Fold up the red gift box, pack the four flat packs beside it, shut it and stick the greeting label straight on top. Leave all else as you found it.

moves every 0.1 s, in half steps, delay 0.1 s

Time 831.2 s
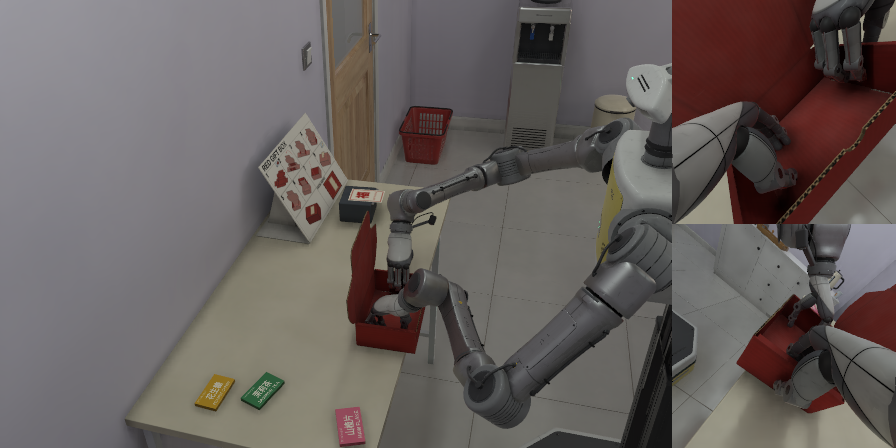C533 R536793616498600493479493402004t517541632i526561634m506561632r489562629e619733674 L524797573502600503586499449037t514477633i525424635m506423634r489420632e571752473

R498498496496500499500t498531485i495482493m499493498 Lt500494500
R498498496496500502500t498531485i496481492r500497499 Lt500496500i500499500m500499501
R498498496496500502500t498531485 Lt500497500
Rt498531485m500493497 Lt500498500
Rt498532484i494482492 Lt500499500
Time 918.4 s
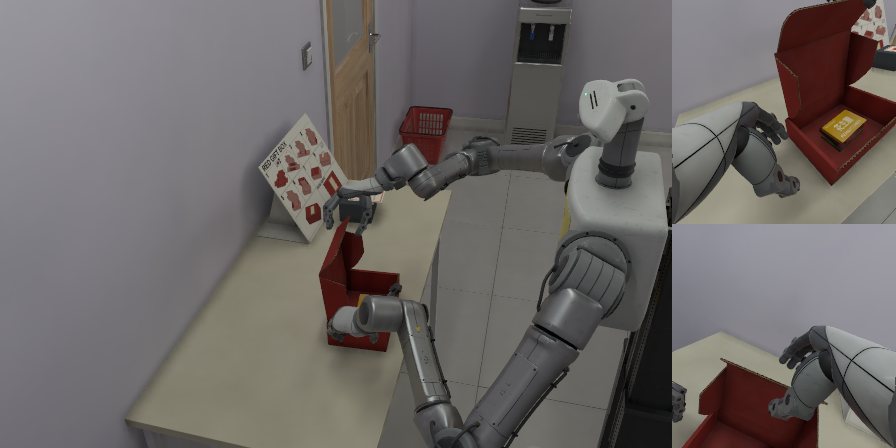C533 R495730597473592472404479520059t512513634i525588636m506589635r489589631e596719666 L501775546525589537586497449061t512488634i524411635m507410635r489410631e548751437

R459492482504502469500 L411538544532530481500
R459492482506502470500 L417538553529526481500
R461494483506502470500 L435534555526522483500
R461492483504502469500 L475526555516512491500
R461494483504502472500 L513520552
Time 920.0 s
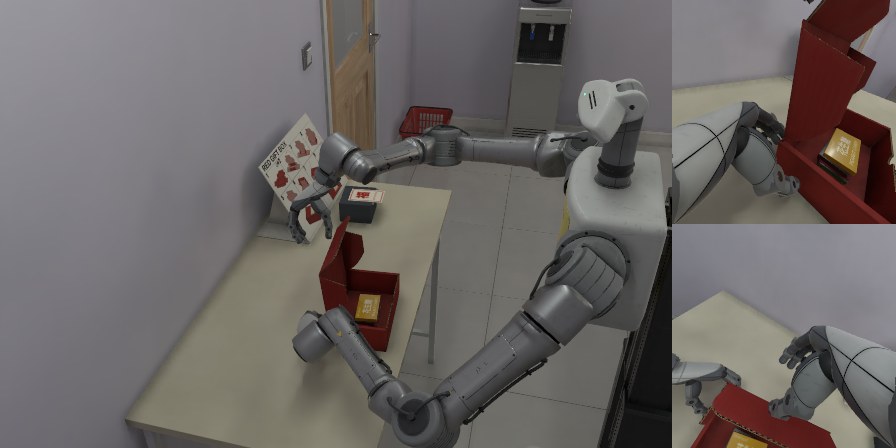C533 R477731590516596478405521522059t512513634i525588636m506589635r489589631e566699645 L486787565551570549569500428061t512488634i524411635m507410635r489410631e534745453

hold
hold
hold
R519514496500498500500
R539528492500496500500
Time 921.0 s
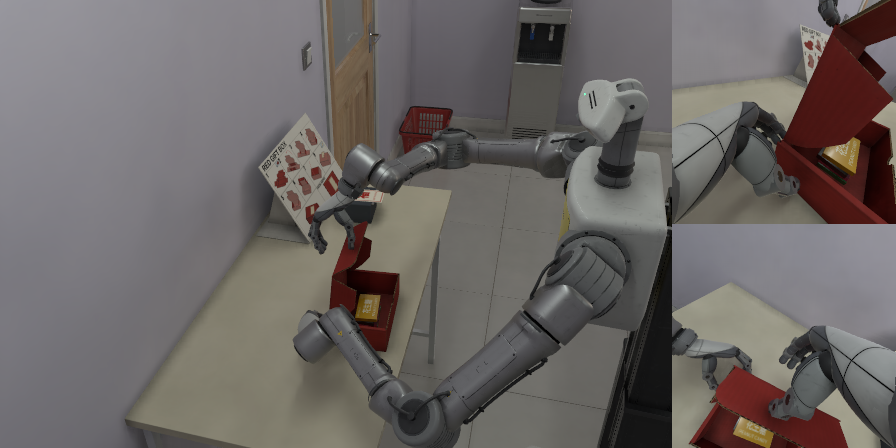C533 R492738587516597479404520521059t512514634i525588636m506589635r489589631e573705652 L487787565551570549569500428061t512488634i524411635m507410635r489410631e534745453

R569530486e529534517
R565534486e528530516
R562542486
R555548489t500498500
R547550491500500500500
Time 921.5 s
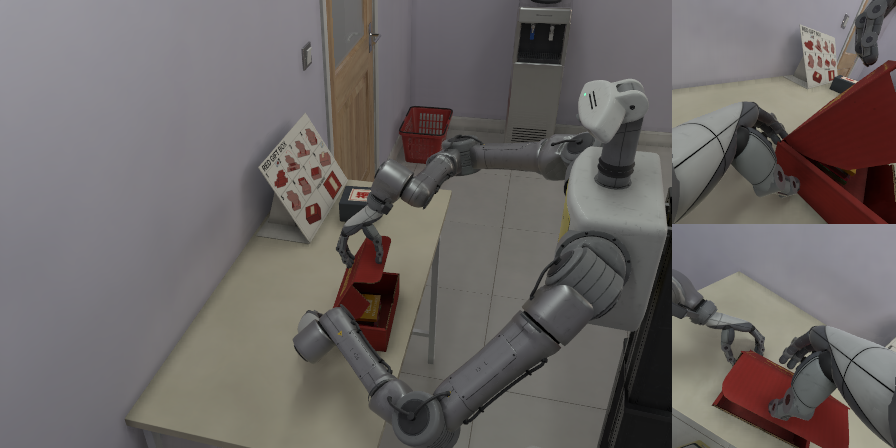C533 R509748584516596479404520521059t513514634i525588636m506589635r489589631e581713657 L487787565551570549569500428061t512488634i524411635m507410635r489410631e534746453

R539546492502500508500
R536542493504500519500
R531538494506500531500
R522534496508500534500m500499500
R511530498507500536500t500502500
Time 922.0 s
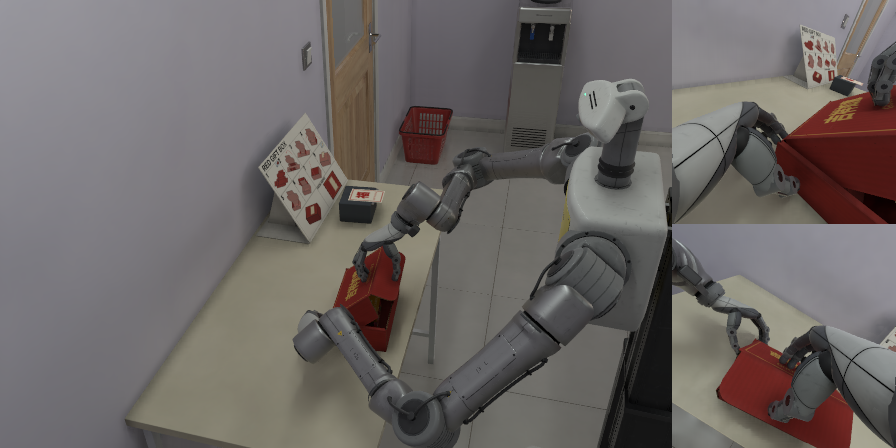C533 R518759582499598482402503521062t512511634i525588636m506589635r489589631e590725659 L487787565551570549569500428061t512488634i524411635m507410635r489410631e534746453

R498528499507498533500t500504500i500498500m500499500r500497500
R487532501505498525500t501509500i500496500m500498500r500501500
R478534504503500514500t501510499i500495499r500497500e514522493
R469530506501500503500t500502500i500502500m500501500r500502500e497504493
R469528506499500497500t500503500i500504500r500501500e490500493 Li501501500
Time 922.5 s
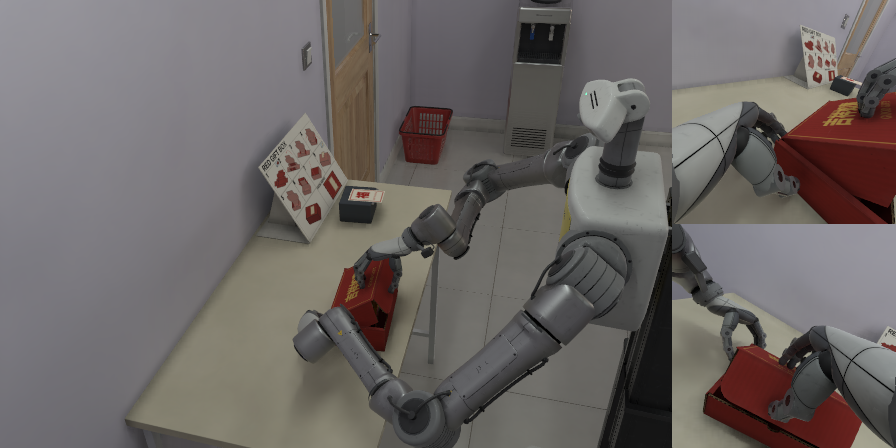C533 R515767582479597487404482520059t512511634i525584635m507589635r489587631e599735658 L487787565551571549569500428062t512488634i524410635m507410635r489410631e534745454

R488530504501502510500i500505500e512520493
R507530500504502527500t501506500i500501500e542546492
R519530496507500536500t501507500m500499500e557556487
R522528496507500536500t501507500e557554487
R514518497506500523500t501507500m500498500 Li500502501
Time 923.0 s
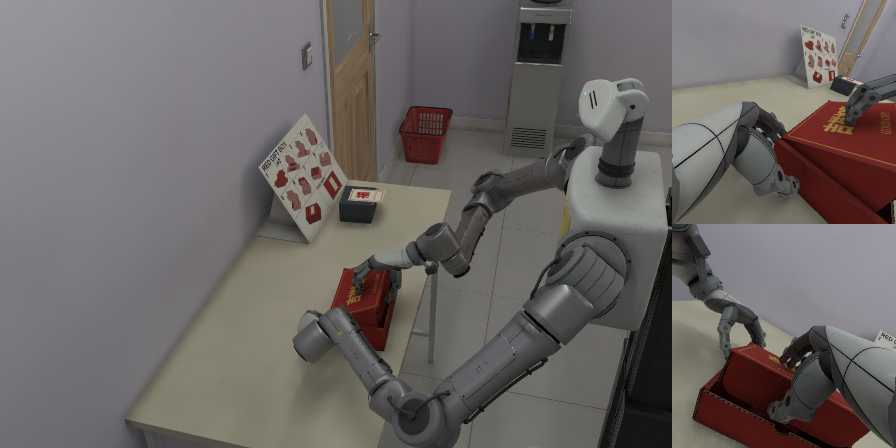C533 R514774583462592490409465520063t512511634i525589635m507590635r489589631e605742656 L487787565551570549570500428062t512488634i525409635m507410635r489410631e534745453

R504508498
Rt501506500m500497499
R498502499499500502500m500497499 Li501503500
Rm500496500 Li501503500
Rm500496500
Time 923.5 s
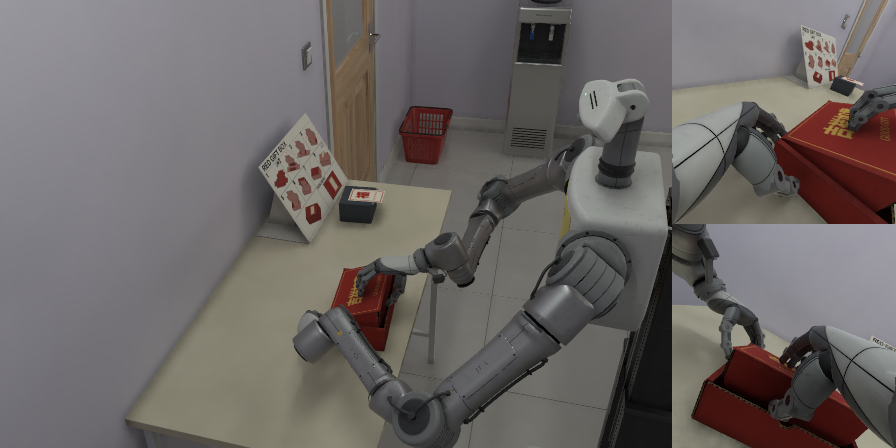C533 R515776582456589492411458519060t512513634i525589635m507590635r489589631e609747655 L486787565551570549570500428062t512488634i525410636m507410635r489410631e534745454

R500500500499500497500t500503500i500502500m500498500r500502500
R508494496500500486500t500502500i500503500m500499500r500503500 Li500503499
R514488490499502473500t500501500m500499500
R517488489497502464500t500501500
R516492491496500463500
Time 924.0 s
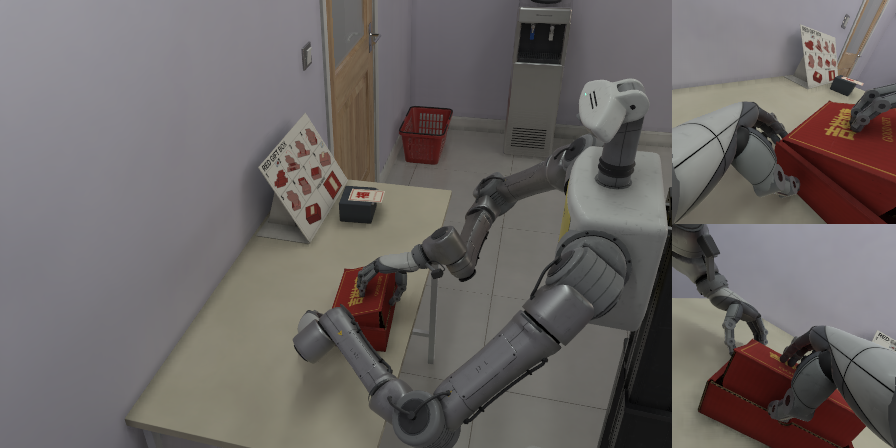C533 R517775581468594491407470520064t512512634i525591635m507594636r489592631e606745655 L487788565551570549569500428061t512488634i525412635m507410635r489410631e534746453

R512498496496500463500t500498500m500495499e459464504 Li500499500
R508500498493500464500e462464503 Li500498500
R507506500493500464500t500497500m499496500
R507510500493500467500
R506514499495500475500
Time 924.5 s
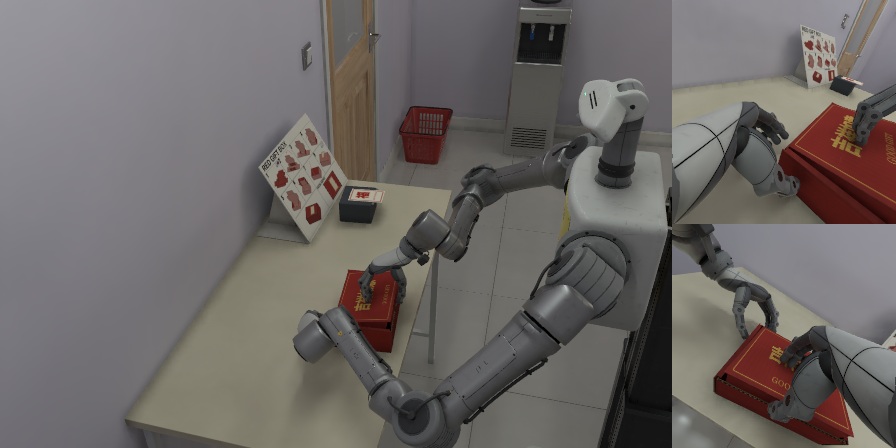C533 R521776580500599486402503521064t512511634i525592635m506591635r489592631e597737655 L487788565551570549569500428061t512488634i525411635m507410635r489410631e534745454

R504516498497500483500
R504512498
R503502499 L502496501
R507482500m500500501 L496492502500498500500
R507468500501500503500m501501501 L491490503500496500500
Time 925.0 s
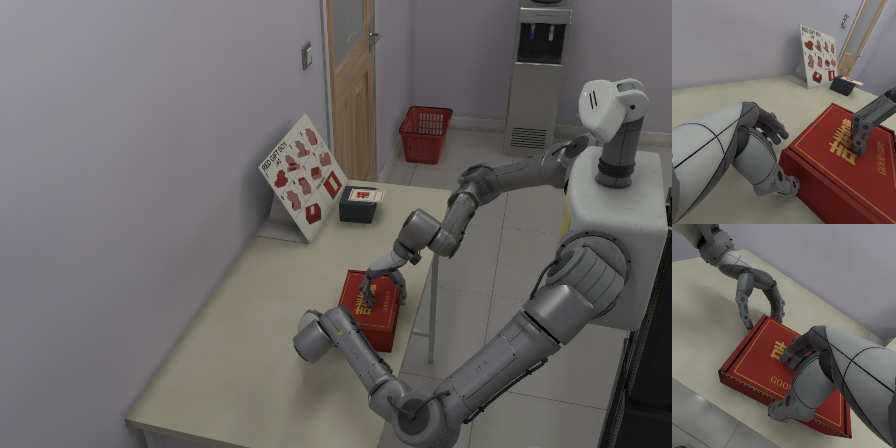C533 R522778580510598484403514521064t512510634i525592635m506589635r489592631e594735655 L486787565551570549569500428061t512488634i525411635m507410635r489410631e534745454

R506472499m501502500 L492492502
Rm500502500
L503498499
Rm500501500
R505494503t500502500i500498500m500498500r500498500 L502496497t500498500i500502500m500501500r500502500
R516476523501500506500t501505500i500495500m500494500r500495500e515482524 L499482487t501495500i500506500m500505500r500505500
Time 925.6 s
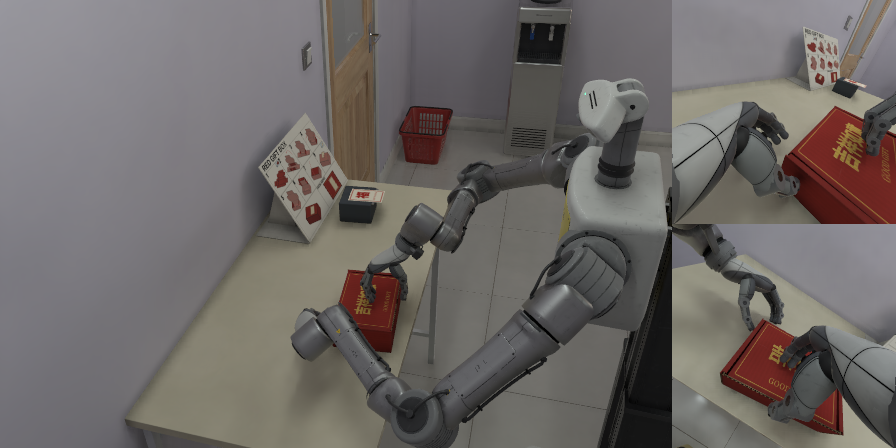C533 R522774580509598484403512521065t512510634i525592635m506591635r489592631e594734655 L485786566550570550571500429061t512488634i525411635m507410635r489410631e533745454

R528462548502500508500t501509500i500492500m500491500r500492500 L495468475
R527470585502500511500t502510500i500490500r500490500 L495460468t501496500i500505500m500505500r500505500
R520490617506500513500t501504500i500495500m500495500r500495500 L495460468t501496500i500505500m500505500r500505500
R515500633507502519500t500503500i500495500m500496500r500495500e607464567 L496460471t501496500m500505500r500505500
R515502635509502523500t500499500i500499500m500499500e614462559 L501460477499500502500t501496500i500504500m500505500r500505500
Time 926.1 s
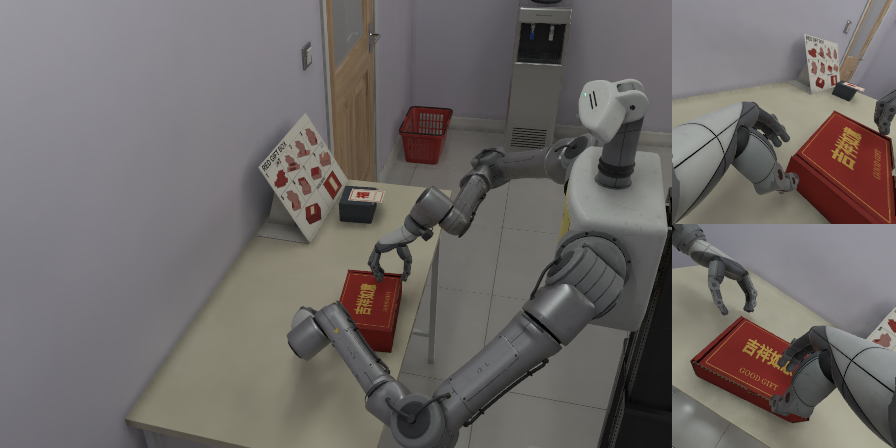C533 R527768597501599486402504521045t514520634i525581635m506582635r489582631e608728668 L483779559550571550571500429048t513482634i525418635m506417635r489417631e533741448

R517502634511502524500t500507499i500495499m500498499e615464548 L509464487493500510500t501496500i500504500m500505500r500505500
R516502631511500524500t500501500i500499500m500499500 L519468496491502518500t501496500m500505500r500505500
R515502633511502524500t500502500i500499500m500499500 L523472501489502524500t501496500i500504500m500505500r500505500
R517502634511502524500t500509499i500495500m500496500 L523476501486500524500t501496500m500505500r500505500
R517504634509502526500t500500501i500501500m500499500 L521474502486500524500t501496500i500503500m500505500r500505500
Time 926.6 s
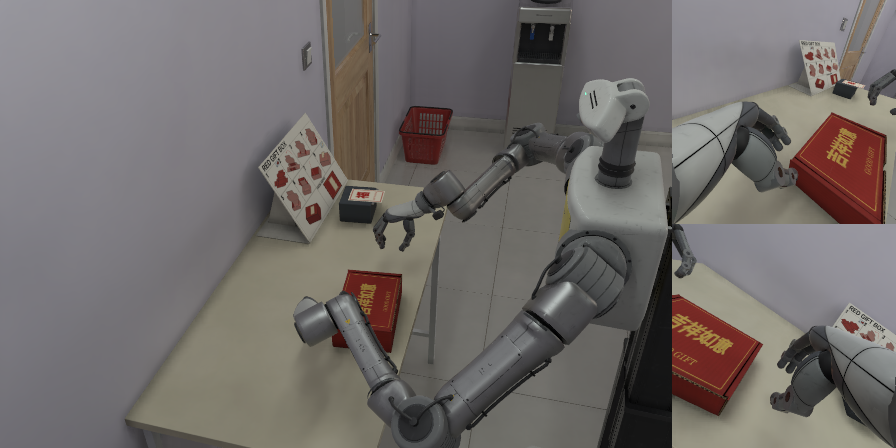C533 R529768634480598495404481521039t514523634i525578635m506579635r489579631e638718680 L485770556541579545570504429035t514476634i525424635m506425635r489425631e533737442

R517504634509502526500t500498500i500502500m500501500e583484502 L522474503488502526500t501496500i500503500m500505500r500505500
R515504633509502526500m500502500 L522476503488502526500t501496500i500503500m500505500r500505500
R512504633509502526500t500498500 L521476502486500524500t501496500i500503500m500505500r500505500
R512506633511502524500 L522476500486500524500t501496500i500503500m500505500r500505500
R515506633511502524500 L522476500488502526500t501496500i500503500m500505500r500505500
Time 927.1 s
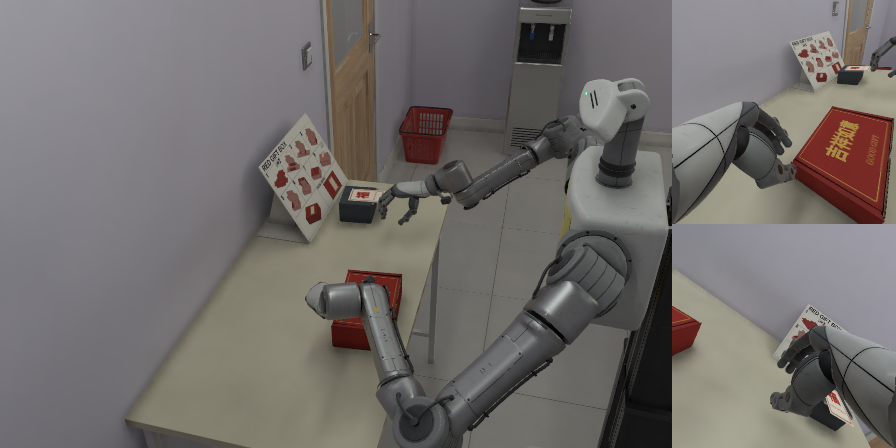C533 R532769670459591504411459519039t514523634i525578635m506579635r489579631e660715680 L490764557521592534568511428023t515470634i525429635m506433635r489433631e533737441

R515504625509502523500 L521476502488502526500t501496500i500503500m500505500r500505500
R514506615507504522500 L521476502486500524500t501496500i500503500m500505500r500505500
R513506603507504519500 L522476500486500524500t501496500i500503500m500505500r500505500
R509504590506502513500 L522476500486500524500t501496500i500504500m500505500r500505500
R508502585504502508500 L523476501488502521500t501496500m500504500
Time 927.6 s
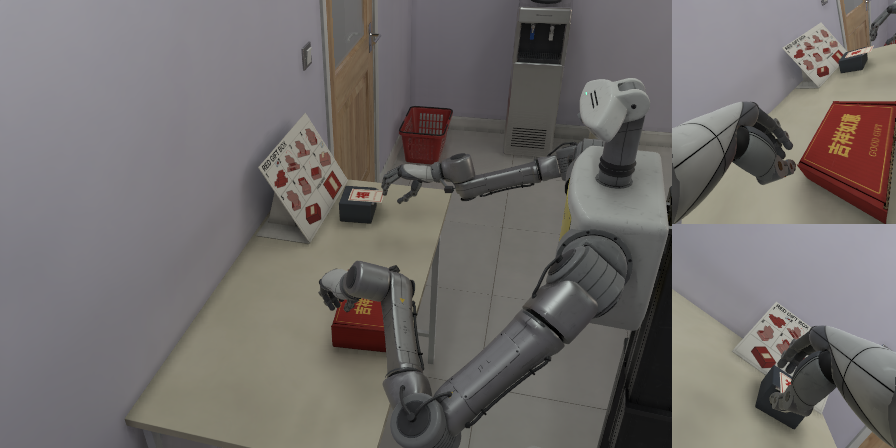C533 R535770703442581510421441516040t514523634i525579635m506579635r489579631e667731672 L494758557498597522565518426010t516464634i525434635m506441635r489441631e532737443

R507500579 L522476500493502514500t501496500i500504500
R504498548 L514484497496500507500i500504501
R503496514 Lt501497500i500504500
R502496497500502500500 L502498497t501497501i500505500
Lt501497501i500506500
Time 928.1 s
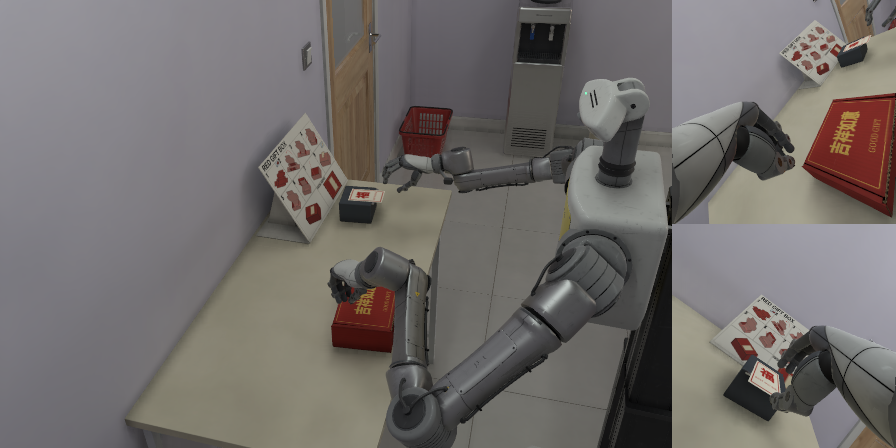C533 R536770719440579512423438515040t514523634i525579635m506579635r489579631e662733672 L498754557487598516562521425000t517458634i525440636m506445635r489444631e530736445

Li500503500
Lt501491497i499506498m500503499
R499498497 Lt502485494i498508496m500504498
R498498496 Lt502481492i498510495m500505497
L501498496t501486495i498508497m500504498
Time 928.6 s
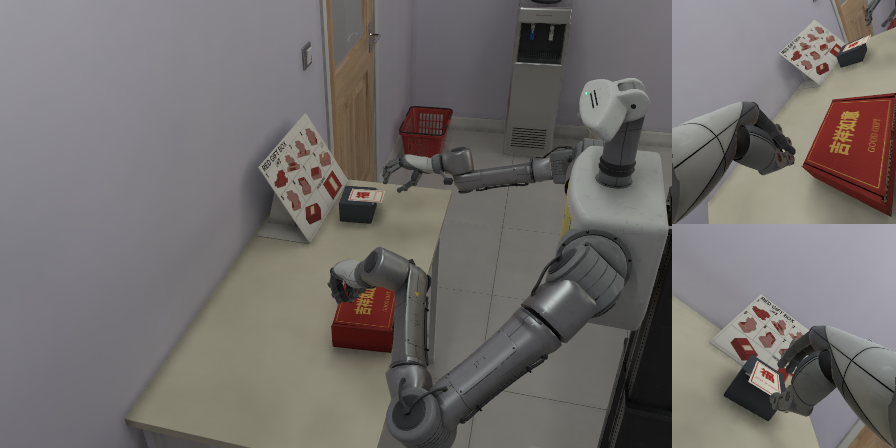C533 R536770719440579512423438516040t514523634i525579635m506579635r489579631e662733672 L498754557487598516562520424000t518454634i525445635m507446635r489444631e530736445

Lt501496499i499503499m500501500
Lt500499499i499502499m499500500
Lt500499499i499502499
hold
R494512498502500508500 Lm500501500
R480542501504500522500
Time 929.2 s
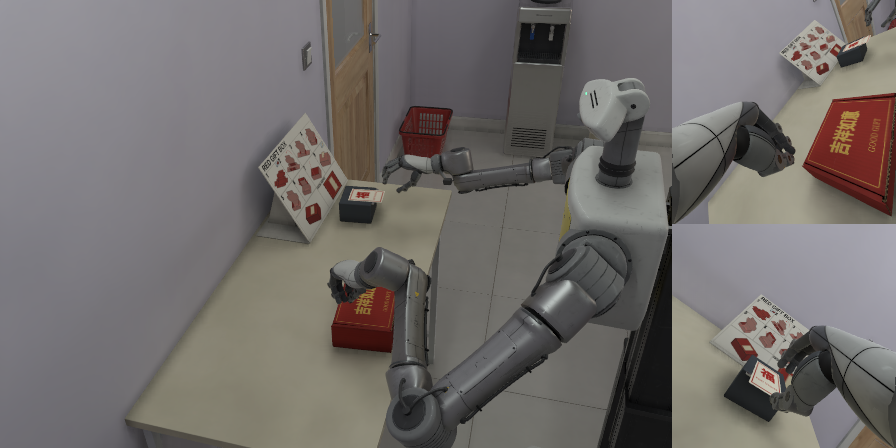C533 R536770719440579512423438516040t514523634i525579635m506579635r489579631e662733672 L498754557487598516562520424000t518455634i525444635m506446635r489444631e530736445

R472558503505500525500
R472550503504500519500
R472528503504502512500
R473512501 Lt501497499
R480500501
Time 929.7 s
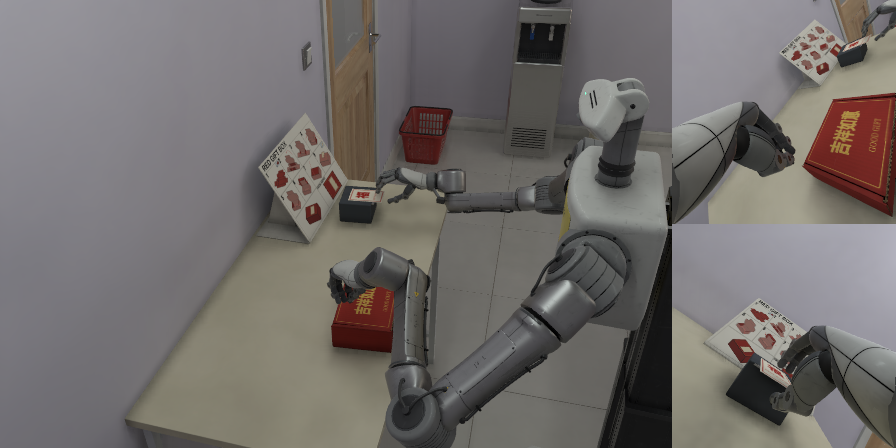C533 R529781720427567514434426514040t514523634i525579635m506579635r489579631e649752659 L497754557487598516562520424000t518455634i525444635m506446635r489444631e530736445

R491496499500500500500
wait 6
Lt500496499i499503499
hold
Lt500496499
Lt500496499
Rt501504500i500497500m500497500r500496500 Lt500496499
Rt501505500i500496500m500495500r500495500 Lt501497499i500503499
